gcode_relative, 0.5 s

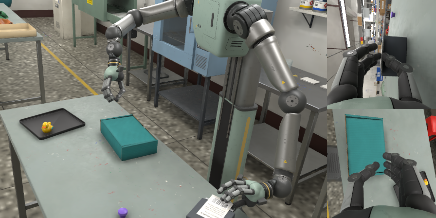R 544 -27 187, 14 58 -80, 96 11 25, 8, tips 0 -14 145, 23 12 146, 0 12 147, -23 12 147. L 327 622 77, 100 1 0, 0 1 -100, 0, tips 0 8 144, 23 -18 147, 0 -6 145, -23 -18 147. Base. Camera 888 1343 805, -36 -83 -42, -93 36 8

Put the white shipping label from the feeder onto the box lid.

T1 G91 G1 X0.0 Y0.0 Z0.0 A0.0 B0.0 C0.0 S8.0
T2 G91 G1 X-4.8 Y-3.9 Z12.3
T2 M100 (thumb) 0.0 -2.7 -0.6
T2 M100 (middle) 0.0 3.3 -2.9
